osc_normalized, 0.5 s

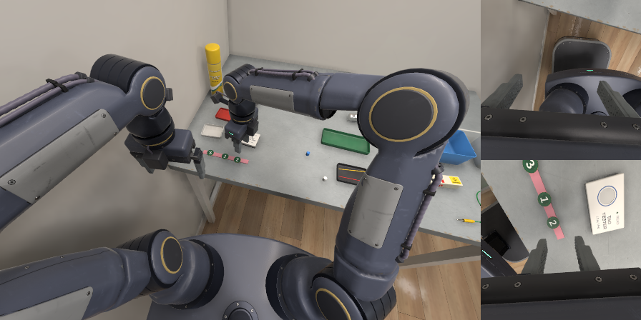R 430 51 887, 0 -1 -100, 91 -41 0, 40. L 249 183 1001, 0 0 -100, 0 -100 0, 110. Camera 41 9 1391, 54 7 -84, 12 -99 0

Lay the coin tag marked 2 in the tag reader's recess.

[-0.034, 0.071, -0.211, 0.003, -0.005, 0.385, 0.27, 0.000, 0.000, 0.000, 0.000, 0.000, 0.000, -1.00]
